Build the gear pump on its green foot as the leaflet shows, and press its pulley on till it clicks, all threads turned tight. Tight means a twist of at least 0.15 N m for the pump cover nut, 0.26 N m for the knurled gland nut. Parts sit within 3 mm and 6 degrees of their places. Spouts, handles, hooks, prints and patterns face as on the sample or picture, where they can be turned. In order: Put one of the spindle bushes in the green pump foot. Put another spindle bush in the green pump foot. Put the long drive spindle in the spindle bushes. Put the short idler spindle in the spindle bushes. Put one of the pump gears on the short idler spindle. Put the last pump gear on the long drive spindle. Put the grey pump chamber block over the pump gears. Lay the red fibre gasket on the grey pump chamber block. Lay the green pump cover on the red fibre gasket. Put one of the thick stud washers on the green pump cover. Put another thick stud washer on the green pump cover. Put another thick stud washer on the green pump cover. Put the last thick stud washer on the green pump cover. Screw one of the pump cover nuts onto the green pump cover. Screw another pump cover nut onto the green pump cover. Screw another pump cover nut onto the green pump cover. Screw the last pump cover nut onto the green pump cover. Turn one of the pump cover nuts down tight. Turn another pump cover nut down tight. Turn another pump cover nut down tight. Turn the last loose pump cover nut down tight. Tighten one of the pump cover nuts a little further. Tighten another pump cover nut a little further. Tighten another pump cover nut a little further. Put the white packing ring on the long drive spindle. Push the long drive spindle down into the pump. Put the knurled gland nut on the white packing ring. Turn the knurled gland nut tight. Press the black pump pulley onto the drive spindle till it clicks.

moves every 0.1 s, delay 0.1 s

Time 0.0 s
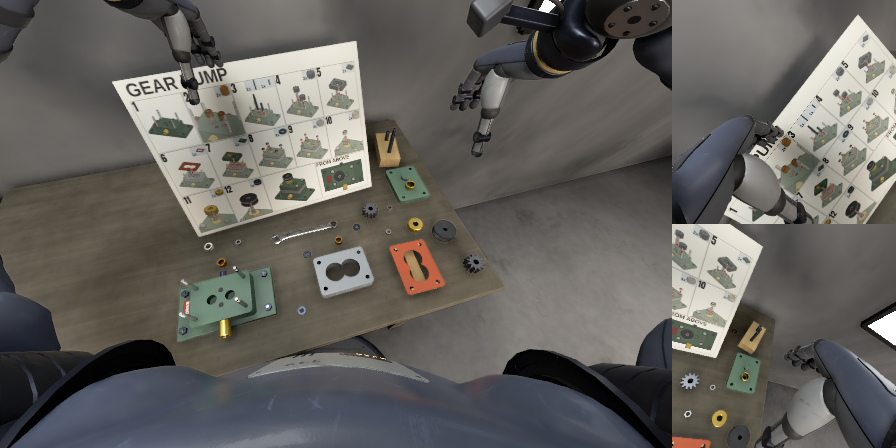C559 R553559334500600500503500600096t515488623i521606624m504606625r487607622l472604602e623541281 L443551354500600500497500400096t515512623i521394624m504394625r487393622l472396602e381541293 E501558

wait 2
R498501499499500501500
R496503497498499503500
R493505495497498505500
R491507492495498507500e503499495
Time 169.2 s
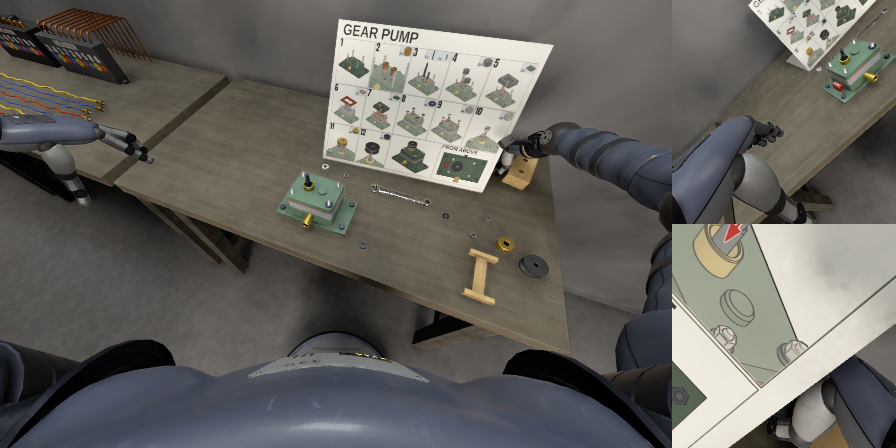C559 R624636386500600500504500600015t517526607i518568607m506544574r491540566l478539559e616558289 L401577322500600500448500415096t515512623i521394624m504394625r487393622l472396602e360544229 E501558

hold
Rt500504500i500496501
Rt500505500
Ri500495500
R500502499i500495500
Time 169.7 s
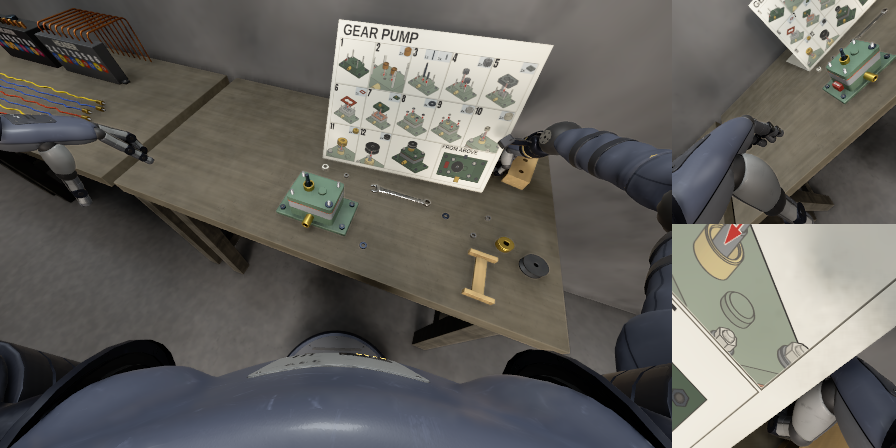C559 R624636386500600500504500600009t517530607i518564608m506544574r491540566l478539559e616558289 L401577322500600500448500415096t515512623i521394624m504394625r487393622l472396602e360544229 E501558

Rt500501500i500495500
Rt500502500i500495501
Ri500498500
Rt500501499
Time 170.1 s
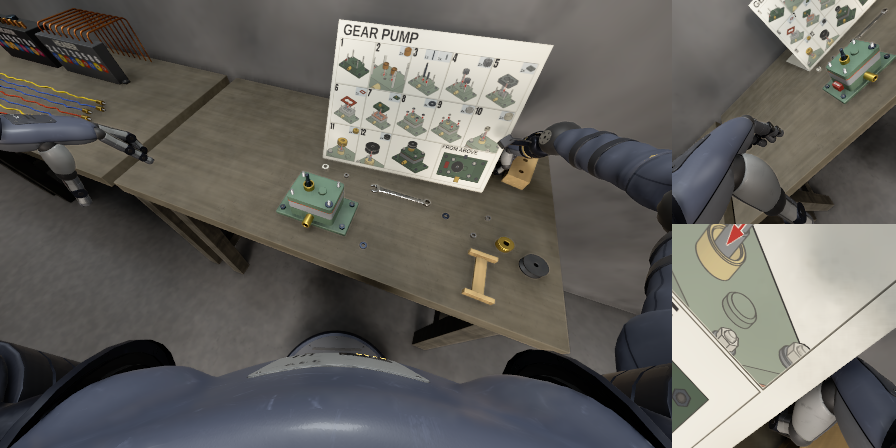C559 R624636386500600500504500600007t517531607i518561608m506544574r491540566l478539559e616558289 L401577322500600500448500415096t515512623i521394624m504394625r487393622l472396602e360544229 E501558

R501502499t501503498i501497498m500500497r500500497l501501498
R501498499
R501493499t501504498i501495498m500500497r500500497l501501497
R500489500t500503498m500500497r499500497
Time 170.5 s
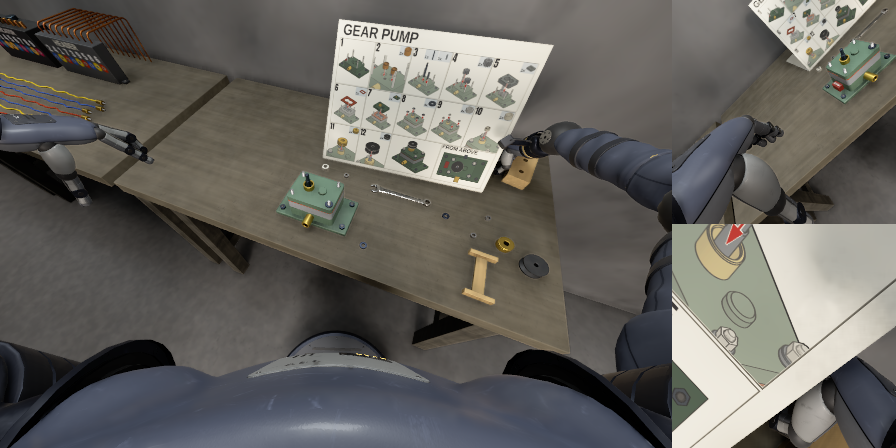C559 R624635385500600500504500600006t518531606i518561608m506544571r491540563l479540557e617557288 L401577322500600500448500415096t515512623i521394624m504394625r487393622l472396602e360544229 E501558

R500489500m500500497l500500498
R500493500m500500497r500500497l500500498
hold
Rm500500497r500501498l500501498
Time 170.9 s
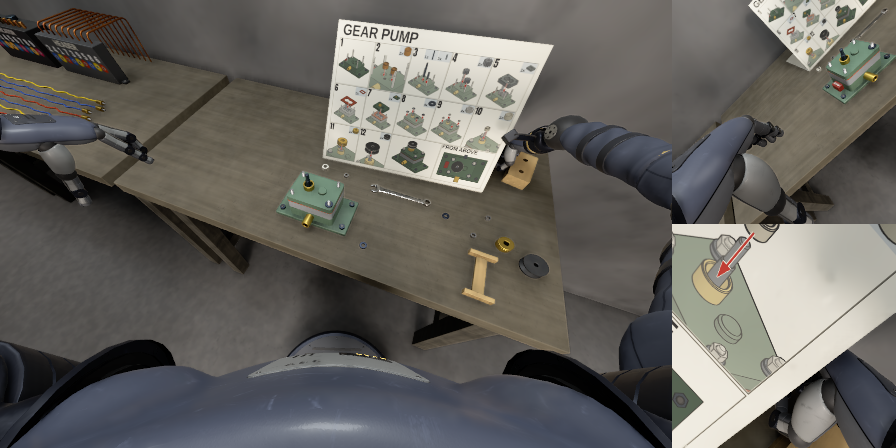C559 R624632386500600500504500600006t518532606i518561608m506544567r490540560l479540554e618555288 L401577322500600500448500415096t515512623i521394624m504394625r487393622l472396602e360544229 E501558

hold
R500498500500499500500
R500489498500496500500m500501499r500501499l500501499e503493497
R501479495500492500500
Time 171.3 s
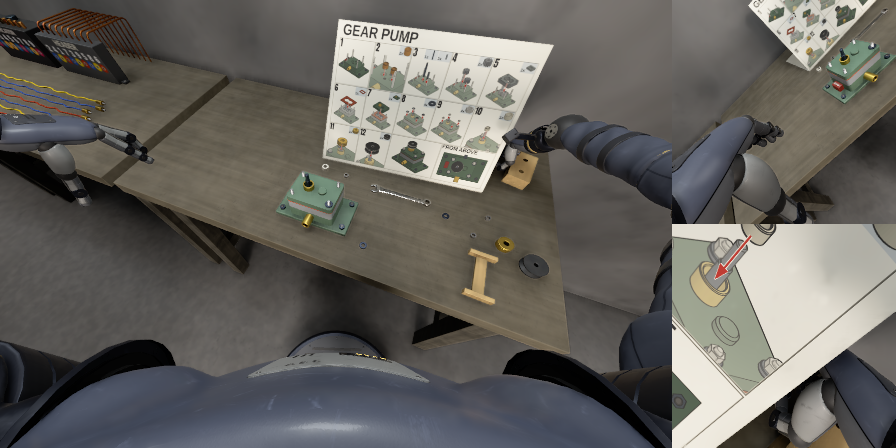C559 R624631385500600500502500600006t518532606i518561608m506544565r490541559l478541553e618554287 L401577322500600500448500415096t515512623i521394624m504394625r487393622l472396602e360544229 E501558

R503471485500488500500
R504468474501485501500
R506472461501484501500
R505480452500484501500
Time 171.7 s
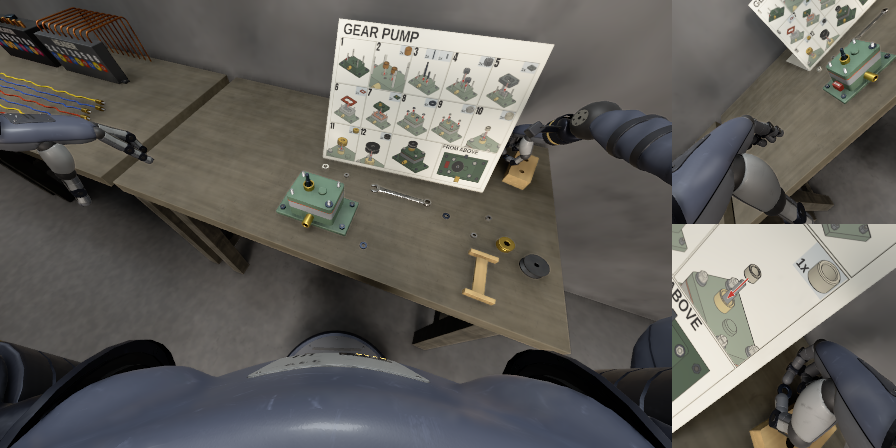C559 R626618375500600501481499598006t518532606i518561608m506545565r490542558l478542552e627550275 L401577322500600500448500415096t515512623i521394624m504394625r487393622l472396602e360544229 E501558

R498484450500483502500
R488486452500482502500e518496457
R474488458499482501500e512495465
R461489465499483501500e508497475
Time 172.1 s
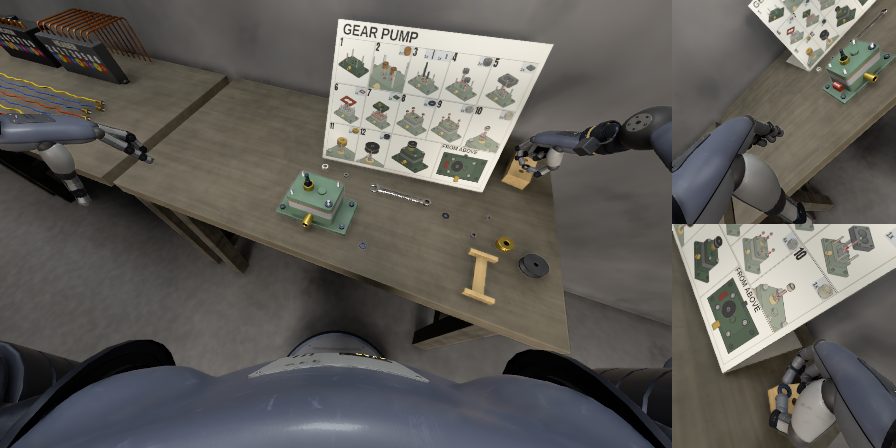C559 R623612357498600501460498591006t518532606i518561608m506545565r490542558l478542552e634548257 L401577322500600500448500415096t515512623i521394624m504394625r487393622l472396602e360544229 E501558

R453491475499484502500e504499486
R449492484499485502500e501499497
R447493491499487501500e499499505
R446494495500488501500t499502499r500501499e496498512
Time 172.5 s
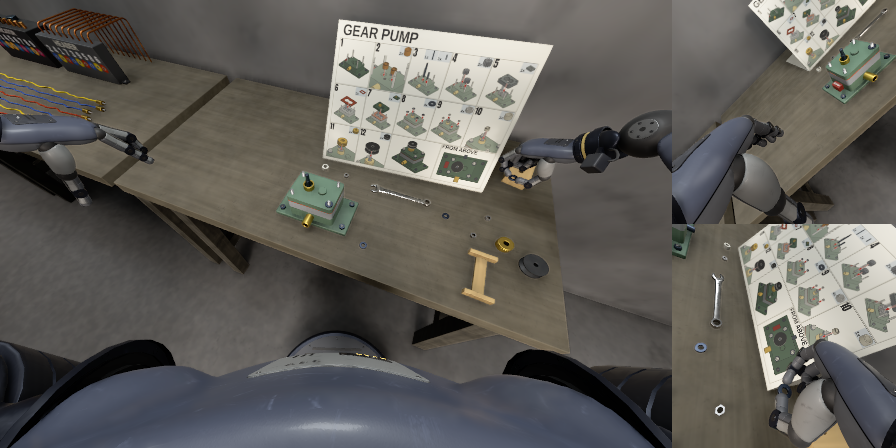C559 R603608347497600500440498580006t518532606i518561608m506545565r490542558l478542552e635548254 L401577322500600500448500415096t515512623i521394624m504394625r487393622l472396602e360544229 E501558

R445495498500489502500e495497517
R445495500500491502500e493496522
R446495501499491501500e492497525
R447495502499491501500e489495528
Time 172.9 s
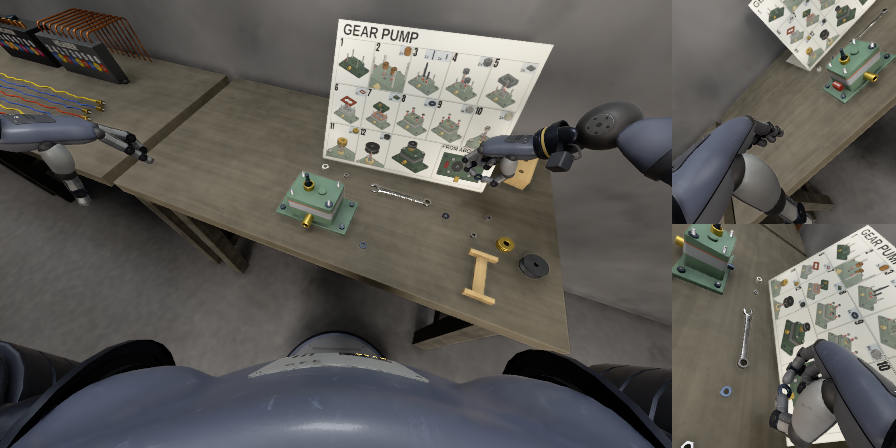C559 R576606347495600499427497568006t518532606i518561608m506545565r490543557l478542552e632546263 L401577322500600500448500415096t515512623i521394624m504394625r487393622l472396602e360544229 E501558

R446496503500492501500
R446495504500492501500
R446495504500492501500
R446496505500493501500
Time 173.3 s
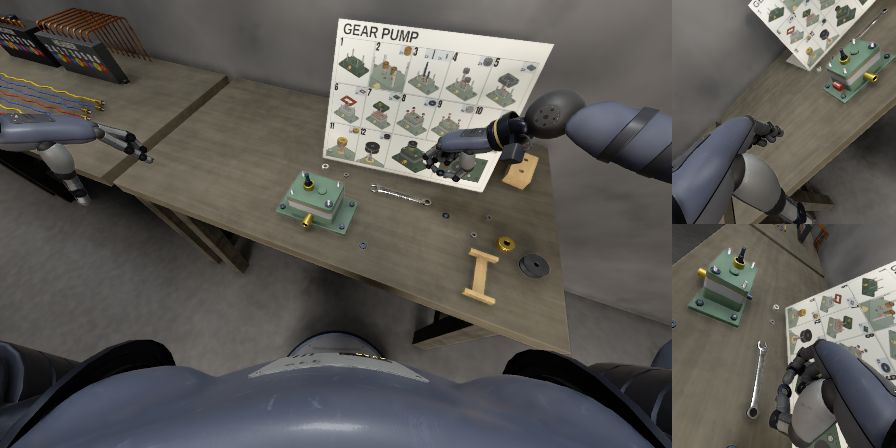C559 R555604348495600498420497560006t518532606i518561608m506545565r490543557l478542552e626544277 L401577322500600500448500415096t515512623i521394624m504394625r487393622l472396602e360544229 E501558

R447496506500493502500e476494534
R447496506500493502500
R447496506500492501500
R447497505500492501500
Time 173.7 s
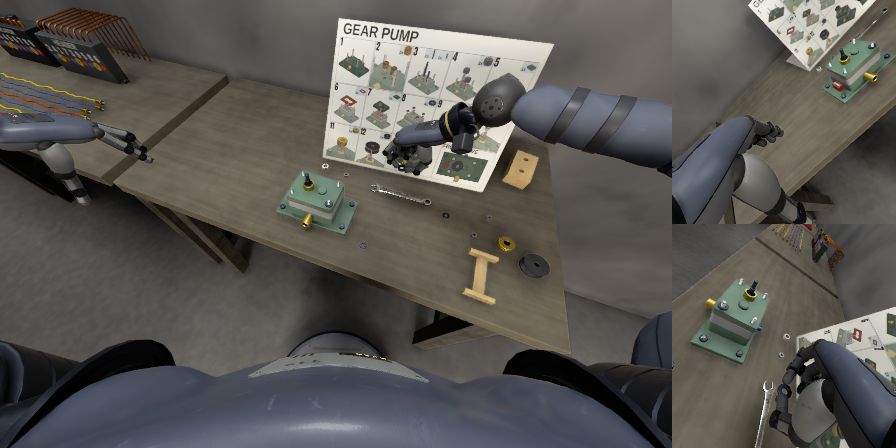C559 R532602351493600497414496551006t518532606i518561608m506545565r490543557l478542552e614542292 L401577322500600500448500415096t515512623i521394624m504394625r487393622l472396602e360544229 E501558

R447497506500492501500e465497531
R446498506500492501500
R446499506500492501500
R447501506500491501500
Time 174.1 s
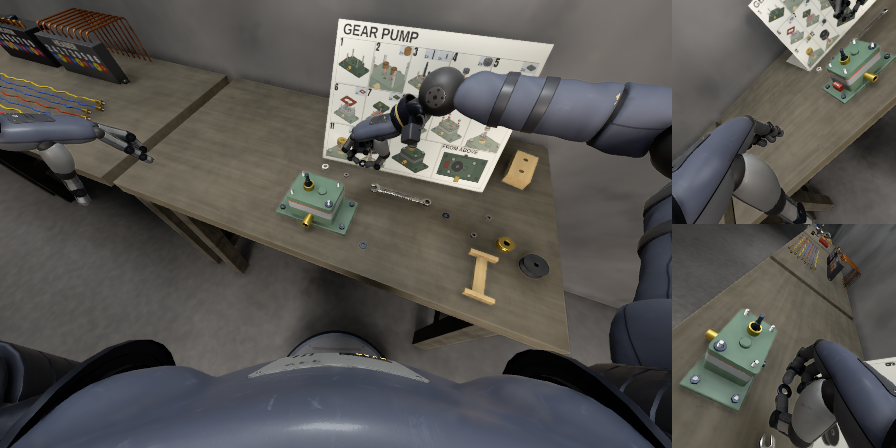C559 R506601354492600495408495538006t518532606i518561608m506545565r490543557l478542552e598543305 L401577322500600500448500415096t515512623i521394624m504394625r487393622l472396602e360544229 E501558

R447502506500490501500e455508523
R448504506500489501500e453510520
R453509505500488501500e454514516
R461515504500488501500e459519511
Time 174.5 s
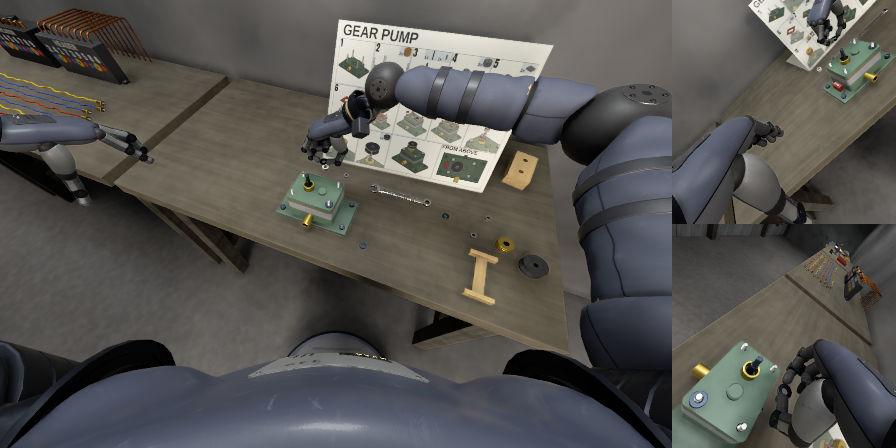C559 R484604356493599493403494522006t518532606i518561608m506545565r490543557l478542552e577548314 L401577322500600500448500415096t515512623i521394624m504394625r487393622l472396602e360544229 E501558

R477517503500491501500e471518507
R492517501500494501500
R500511500
hold
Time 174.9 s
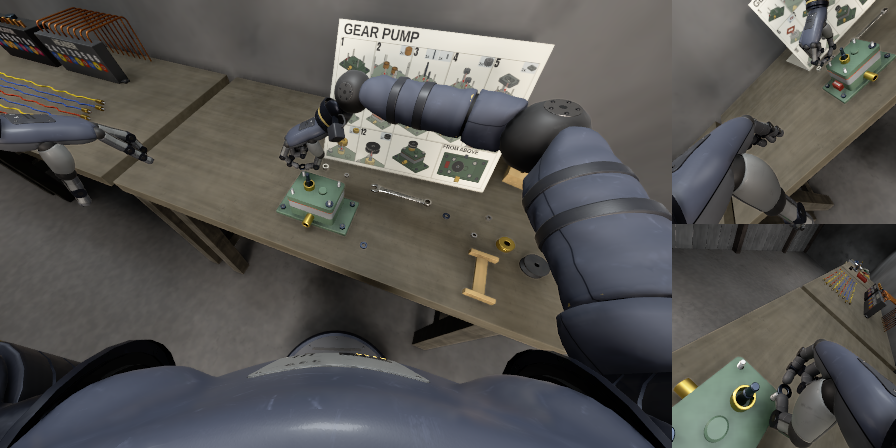C559 R477610357492599492401494512006t518532606i518561608m506545565r490543557l478542552e570554316 L401577322500600500448500415096t515512623i521394624m504394625r487393622l472396602e360544229 E501558

hold
hold
R501501500496500503500
R501503500493500505500
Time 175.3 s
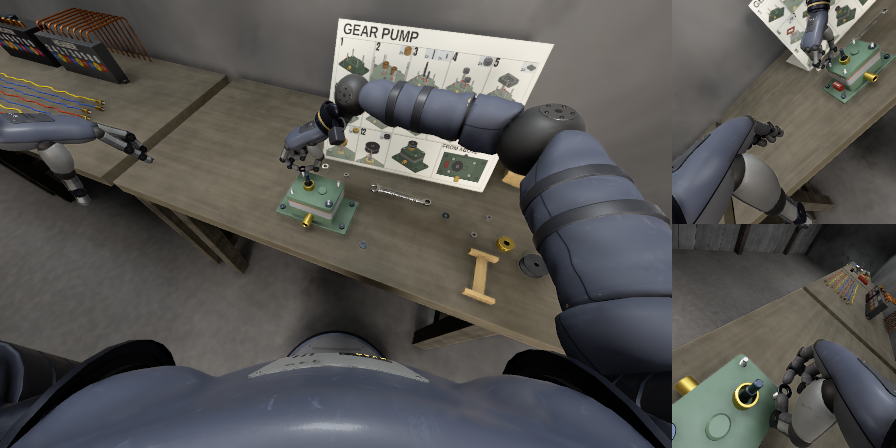C559 R477610357491599490401492513006t518532606i518561608m506545565r490543557l478542552e570555316 L401577322500600500448500415096t515512623i521394624m504394625r487393622l472396602e360544229 E501558

hold
hold
R500499500
hold
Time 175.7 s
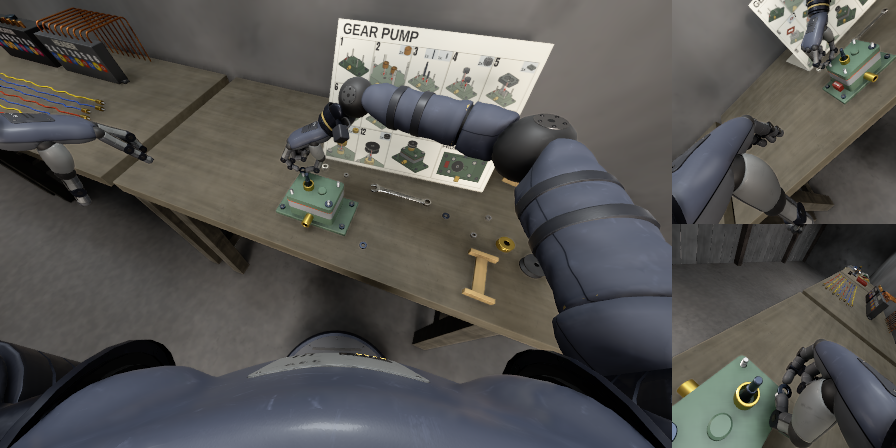C559 R477611357488598486401490513006t518532606i518561608m506545565r490543557l478542552e569557315 L401577322500600500448500415096t515512623i521394624m504394625r487393622l472396602e360544229 E501558

hold
R501500500499500501500
R501501499
R500502499
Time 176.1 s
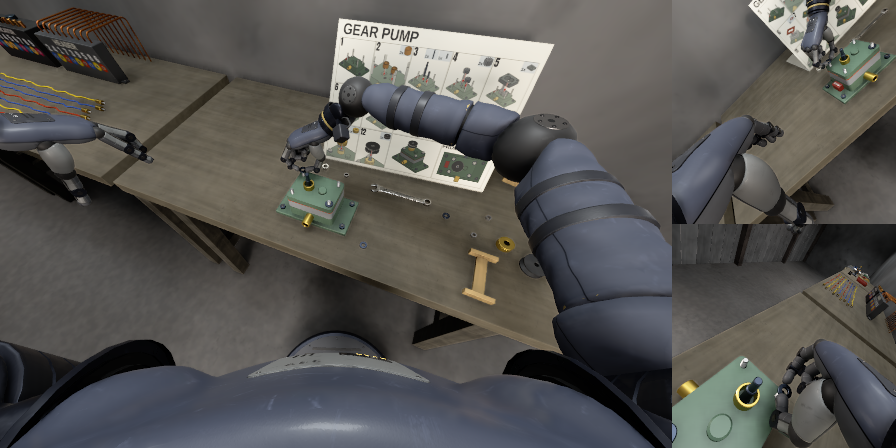C559 R477611357487598485401489513006t518532606i518561608m506545565r490543557l478542552e570558315 L401577322500600500448500415096t515512623i521394624m504394625r487393622l472396602e360544229 E501558

R500503499
R500503500
R500503500
R500505500
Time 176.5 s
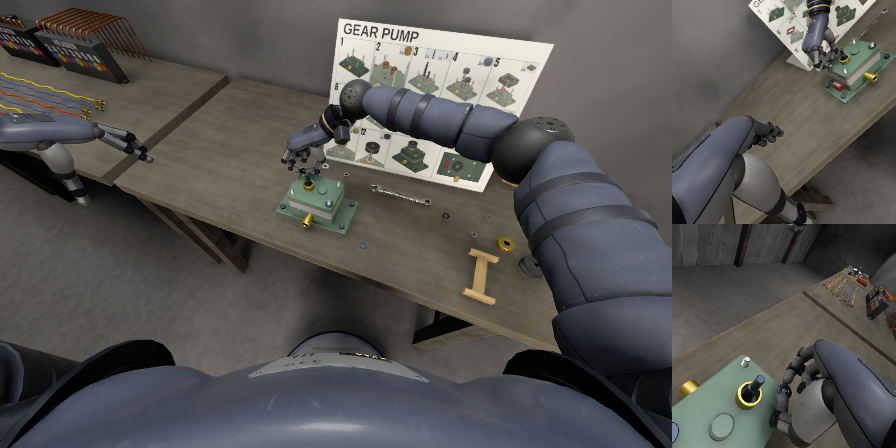C559 R477612357487598485401489513006t518532606i518561608m506545565r490543557l478542552e570559315 L401577322500600500448500415096t515512623i521394624m504394625r487393622l472396602e360544229 E501558

R500507500
R500505500
R500503500
hold
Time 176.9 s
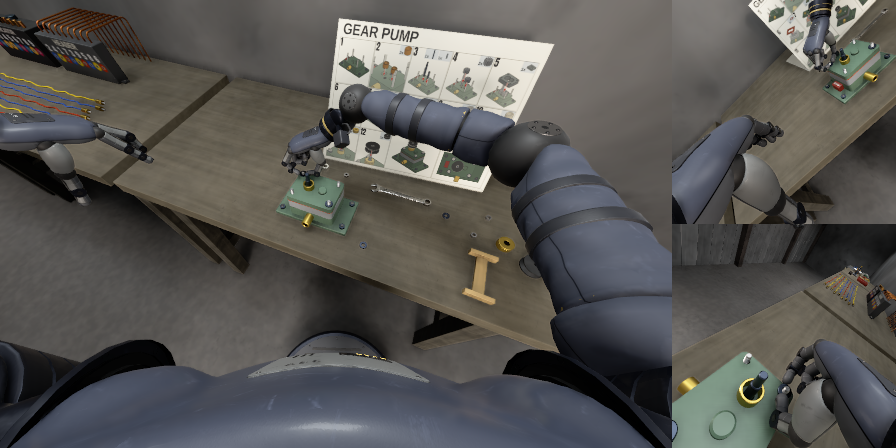C559 R477614357487598485401489513006t518532606i518561608m506545565r490543557l478542552e569560315 L401577322500600500448500415096t515512623i521394624m504394625r487393622l472396602e360544229 E501558

hold
hold
R501499500t500501500i501497499
Rt501500500i500499500
Rt500498500i500502500
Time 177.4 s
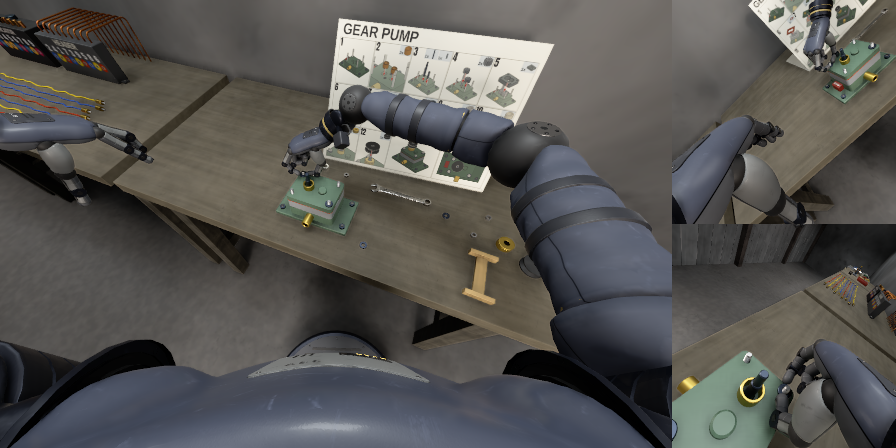C559 R477614357487598485401489513006t518532607i519561608m506545565r490543557l478542552e569560315 L401577322500600500448500415096t515512623i521394624m504394625r487393622l472396602e360544229 E501558

R500499500t500497500i500503500
R500498500t499496500i499505500
R500497500t499495500i499506499m500499504r500500503l500499502
R500492499m500500506r500500504l501498505
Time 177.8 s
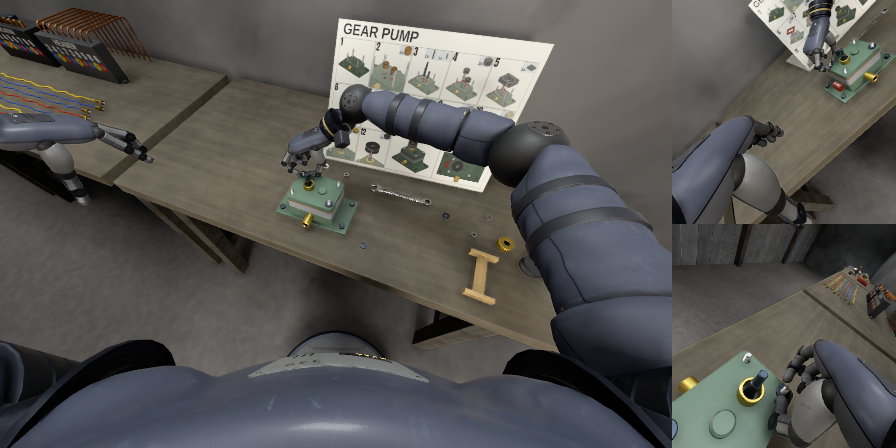C559 R477614357487598485401489513012t518528607i518565608m506545565r490542557l478542552e569560315 L401577322500600500448500415096t515512623i521394624m504394625r487393622l472396602e360544229 E501558

R503487499m500500506r500499503l500499503
R517486498501501499500m500499505r499500502l500500503e519486497
R533488496502502498500m500499504r500498504l500500502
R546493494502503498500
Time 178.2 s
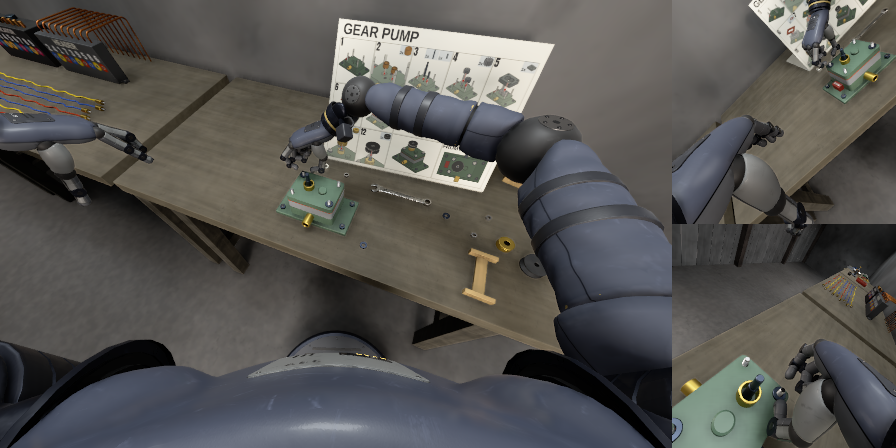C559 R485608356488599487402490514016t517525607i517568607m506543573r490541562l478540557e577555314 L401577322500600500448500415096t515512623i521394624m504394625r487393622l472396602e360544229 E501558

R552498492502503498500r500499503l500500501
R554501492r500500502l500500501e545495481
R554502493501502498500
R554504492502501498500
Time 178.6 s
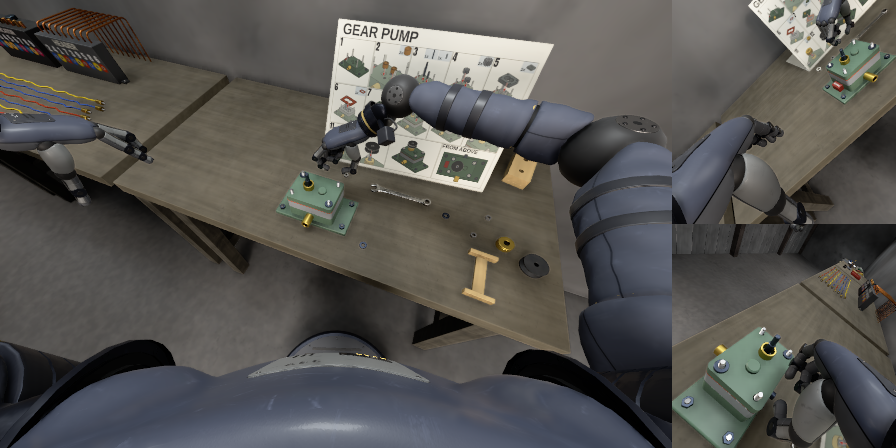C559 R507608353490599490402492518016t517525607i517568607m506543574r490540566l478540559e596553306 L401577322500600500448500415096t515512623i521394624m504394625r487393622l472396602e360544229 E501558

R553505490502501498500l501499501
R553507489501500498500e535498473
R553508489501500498500
R553509489502500498500
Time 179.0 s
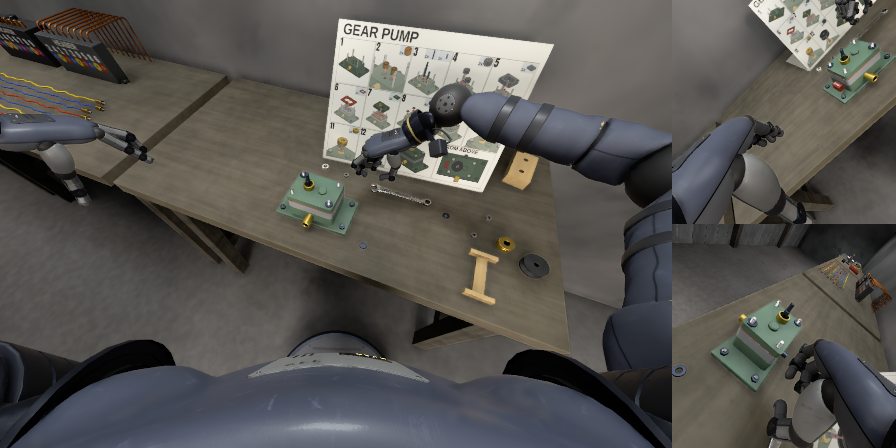C559 R528611349493599493402494518016t517525607i517568607m506543574r490540566l479539560e612553293 L401577322500600500448500415096t515512623i521394624m504394625r487393622l472396602e360544229 E501558

R552510488502500498500
R552510488501500497500
R552510488501500497500e522498470
R552512488501501498500e520499469
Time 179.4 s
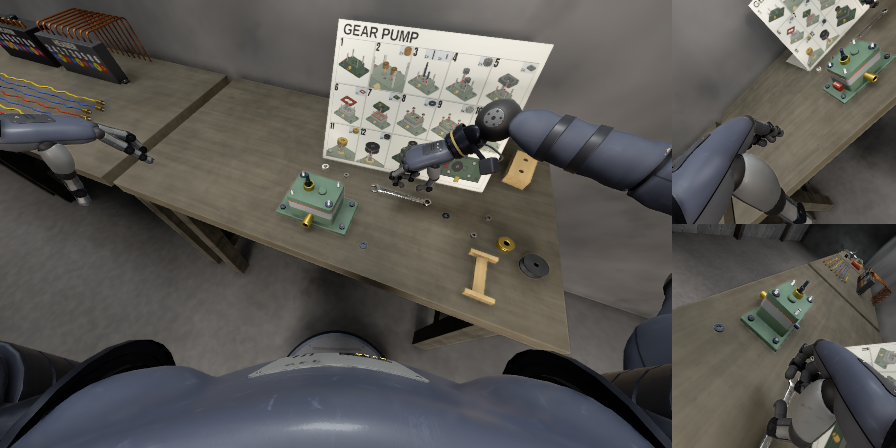C559 R553615343496600496402497519016t517525607i517568607m506543574r490540566l479539560e624554280 L401577322500600500448500415096t515512623i521394624m504394625r487393622l472396602e360544229 E501558

R550515488502501498500e517501471
R544521490502501498500e513503475
R536525492501501498500e508505483
R521525495501501498500
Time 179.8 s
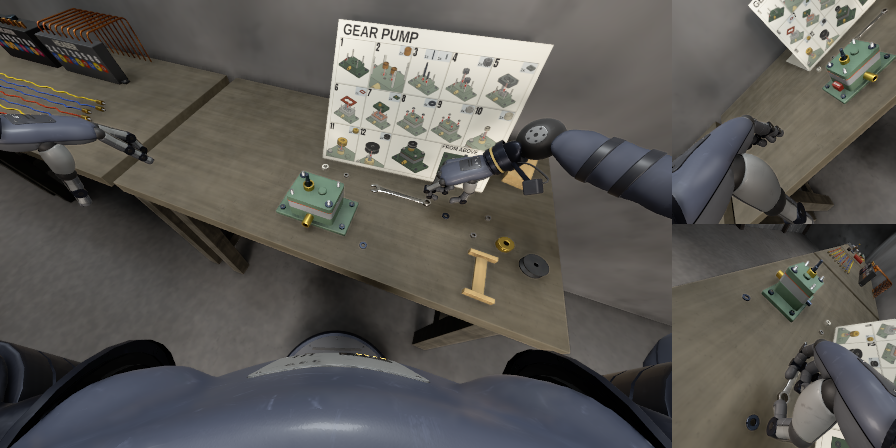C559 R573624339499600499402499520016t517525607i517568607m506543574r490540566l479539560e629556269 L401577322500600500448500415096t515512623i521394624m504394625r487393622l472396602e360544229 E501558

R507523498
R501513500
hold
R500500500
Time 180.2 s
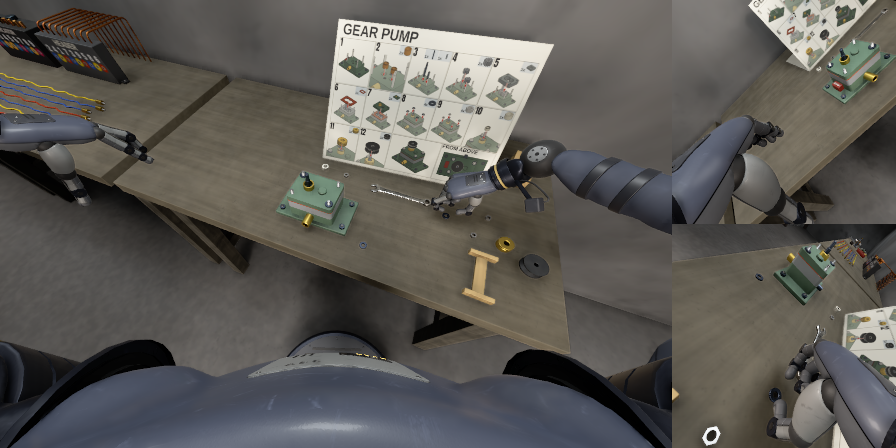C559 R575630338500600500402500521016t517525607i517568607m506543574r490540566l479539560e630557268 L401577322500600500448500415096t515512623i521394624m504394625r487393622l472396602e360544229 E501558

hold
hold
R499504500
R499507500
R500510500
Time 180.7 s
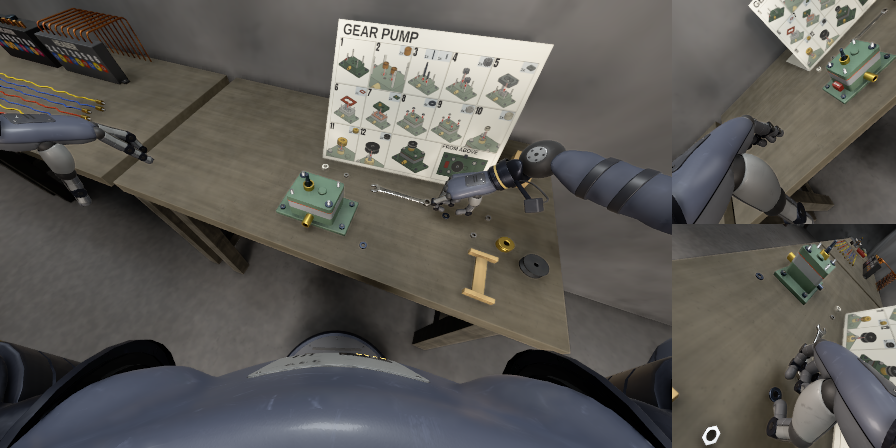C559 R575631338500600499402500521016t517525607i517568607m506543574r490540566l479539560e629558269 L401577322500600500448500415096t515512623i521394624m504394625r487393622l472396602e360544229 E501558

R500512500
R500511500
R500508500
hold
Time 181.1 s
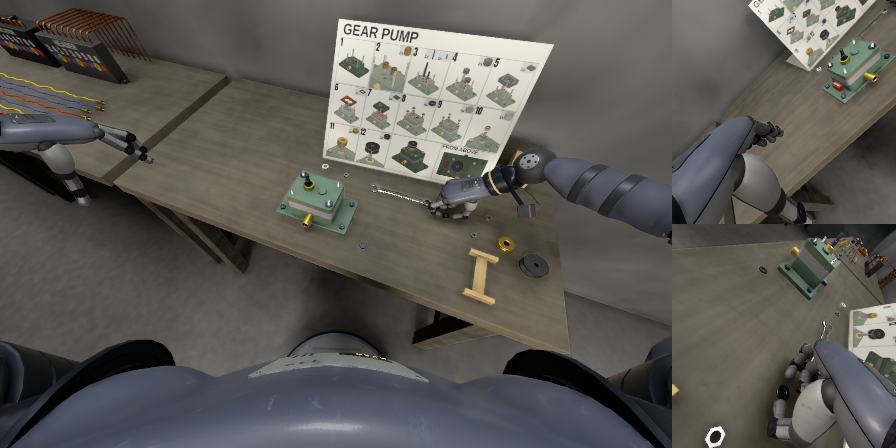C559 R575636338500600499402500521016t517525606i517568607m506543574r490540566l479539560e629560269 L401577322500600500448500415096t515512623i521394624m504394625r487393622l472396602e360544229 E501558

R500501500
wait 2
Rt500505500i500496501
hold
Ri500496501
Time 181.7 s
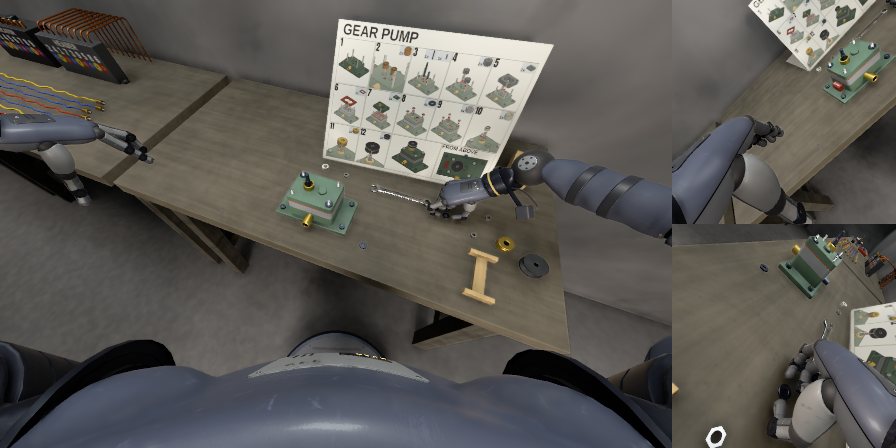C559 R575636338500600500402500521011t517528606i518566607m506543574r490540566l479539560e629560270 L401577322500600500448500415096t515512623i521394624m504394625r487393622l472396602e360544229 E501558

Rt500502500i500495500
hold
Rt500502500i500495500
Rt500503500i500496501
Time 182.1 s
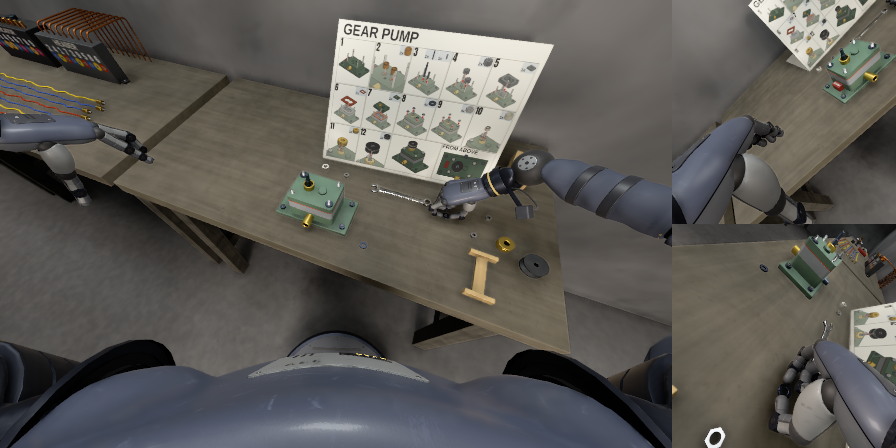C559 R574636338500600500402500521007t517531607i518561608m506543574r490540566l479539560e629560270 L401577322500600500448500415096t515512623i521394624m504394625r487393622l472396602e360544229 E501558

Rt500499500i500499500
Rt501502498i501498498m500500498r500500498l500500498
Ri501497498m500500497r500500497
R501499500t501504498i501496499m500500497l501500497
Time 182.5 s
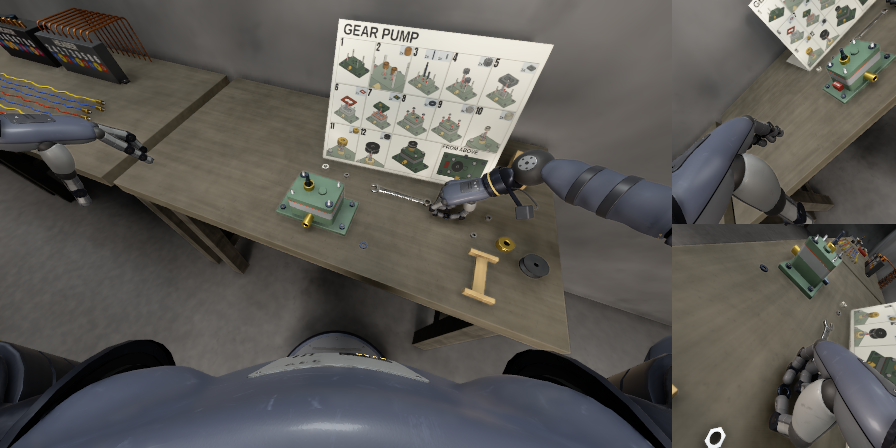C559 R575636338500600500402500521006t518531606i518561607m506543572r490540564l479539558e629560269 L401577322500600500448500415096t515512623i521394624m504394625r487393622l472396602e360544229 E501558

R501495499m500500497r500500497
R500491500m500500497r500500497l501500498
R500489500m500500497r500500497l500500498
R500491500
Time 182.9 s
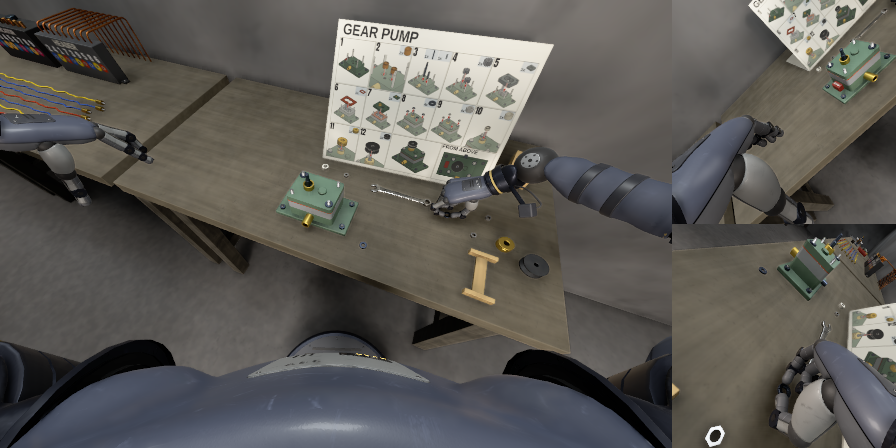C559 R575633338500600500402500521005t518532606i519561609m506544568r491540560l479539555e629559269 L401577322500600500448500415096t515512623i521394624m504394625r487393622l472396602e360544229 E501558

R500495500i500495497m500500497r500501498l500501498
hold
hold
Rt499501500m500501498r499501498l500501499
